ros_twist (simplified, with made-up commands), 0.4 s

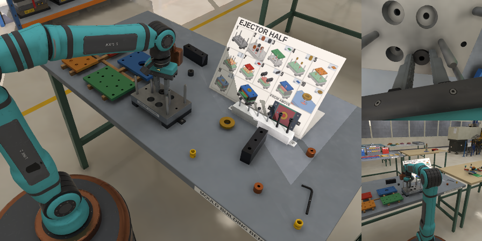R 548 -14 62, 0 -1 -100, -46 89 0, 26. Base. Camera 14 -788 793, 46 56 -69, 78 -62 1

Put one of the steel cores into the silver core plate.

twist: {linear: {x: 0.001, y: 0.000, z: 0.000}, angular: {x: 0.00, y: 0.00, z: 0.00}}
gripper: {position: 0.041}
cmd_vel: {linear: {x: 0.000, y: 0.000}, angular: {z: 0.000}}
